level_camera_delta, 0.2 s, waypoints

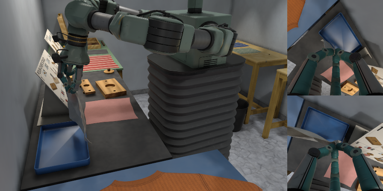R -301 318 917, -35 91 -21, -20 15 97, 0, tips 0 -7 148, 9 5 148, -5 2 146. L -248 318 751, -23 97 -7, -96 -24 -13, 0, tips 0 6 148, 8 -8 148, -7 -1 147. Base. Camera 607, 0 42 91, 100 1 0

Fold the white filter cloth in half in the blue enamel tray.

R500500501500500500504t500515492i481489487m514492490 L500500501500500500504t500485492i483513488m517507489
